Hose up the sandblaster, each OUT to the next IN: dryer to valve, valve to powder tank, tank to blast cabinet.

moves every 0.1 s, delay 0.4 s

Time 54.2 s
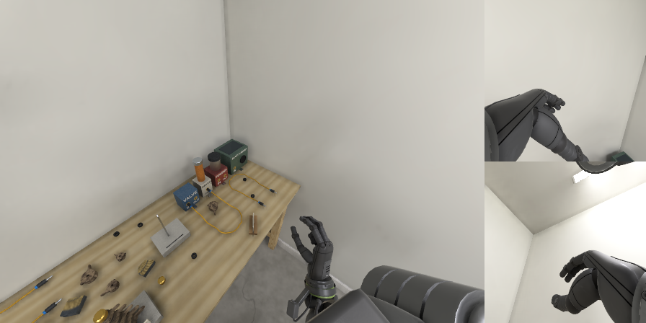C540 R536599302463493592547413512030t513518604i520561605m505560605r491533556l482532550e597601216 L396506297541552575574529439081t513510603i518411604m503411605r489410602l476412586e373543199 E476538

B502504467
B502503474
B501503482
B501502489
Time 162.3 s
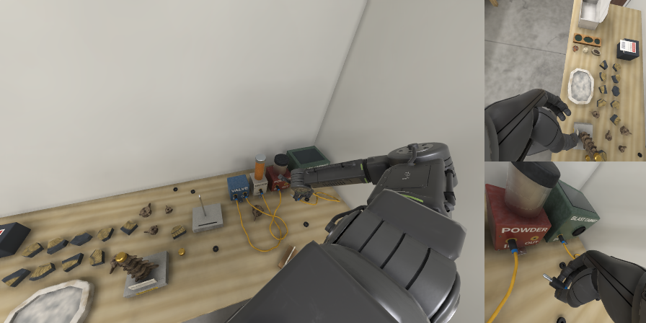C545 R563659354492599491576512564009t512528604i520550606m505550604r491536547l482535543e596564308 L378586236519557580544422545030t512482604i520440605m505439605r492466555l482467550e402550139 E464543

R501515505506516497500e486519507
R499510504504510497500e488510509
hold
hold
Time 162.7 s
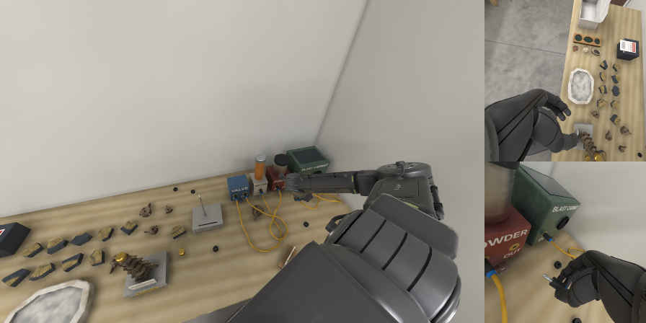C545 R565665356493600507593504537009t512528604i520550606m505550604r491536547l482535543e595576306 L378586236519557580544422545030t512482604i520440605m505439605r492466555l482467550e402550139 E464543

R501500499
hold
hold
R499501506499501500500
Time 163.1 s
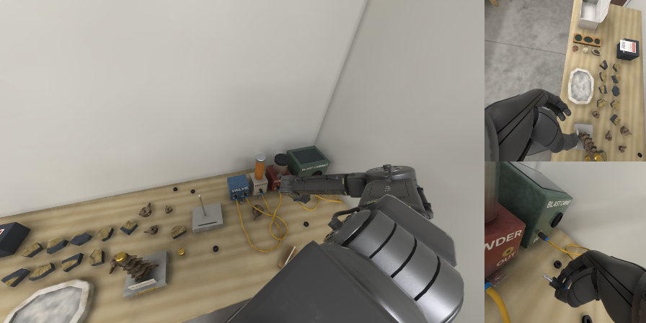C545 R565668358497599512596500527009t512528604i520550606m505550604r491536547l482535543e591580308 L378586236519557580544422545030t512482604i520440605m505439605r492466555l482467550e402550139 E464543

R497503514i499490496
R495505523498502500500e485513508
R493507529498502500500e480515510
R493507532498502500500e476516512
R492506532498502500500
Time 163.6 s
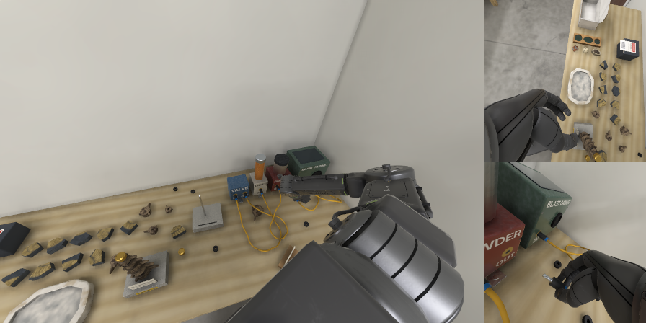C545 R565668358497599512597499526009t512528604i520550606m505550604r491536547l482535543e591581308 L378586236519557580544422545030t512482604i520440605m505439605r492466555l482467550e402550140 E464543

R493504527
R495502520499501500500
R497501514
R498500511
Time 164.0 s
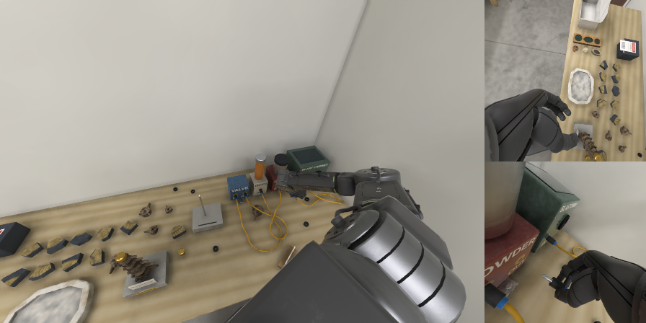C545 R563670366498600509597500524009t512528604i521549605m505550604r491536547l482535543e585586311 L378586236519557580544422545030t512482604i520440605m505439605r492466555l482467550e402550139 E464543

R498500508
R499499506
R499499505
R499499504
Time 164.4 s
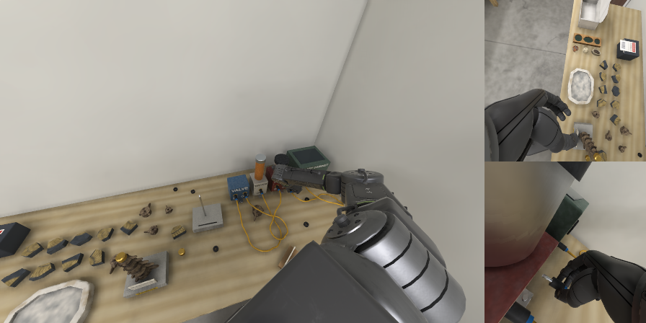C545 R561672374498600508597501523009t512528605i521549605m505550604r491536547l482535543e579590313 L378586235519557580544422545030t512482604i520440605m505439605r492466555l482467550e402550139 E464543

hold
hold
hold
R499499499t505519493i497488495m500493497
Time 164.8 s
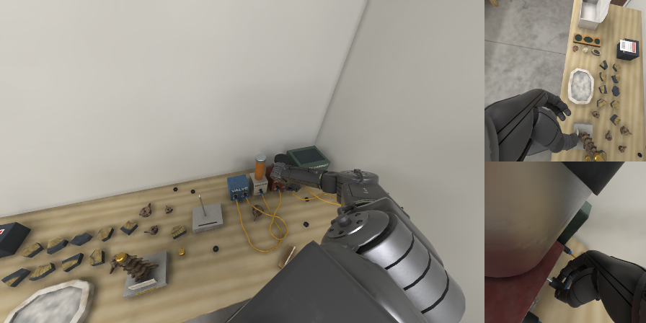C545 R561672377498600508597500523009t512528604i521549605m505550604r491536547l482535543e577591314 L378586235519557580544422545030t512482604i520440605m505439605r492466555l482467550e402550139 E464543

R498499499t506530485i496482492m500487494r500500501e499497503
R497499500t507537478i495478489m499484491e498496504
R496499502t507537478e496496505
R496499504502500500500i496477488r500501499
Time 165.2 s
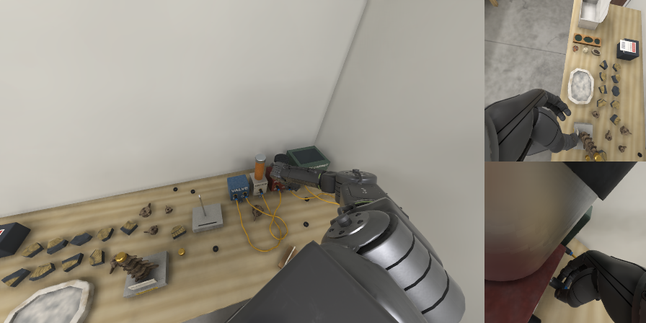C545 R561672377498600508597500523009t512528604i521550605m505550604r491536547l482535543e577591314 L378586236519557580544422545030t512482604i520440605m505439605r492466555l482467550e402550139 E464543

R496499505503500501500m497484491
R496500506504499501500
R496500507505499502500
R496500507505499502500t506537478i497478490m501483491
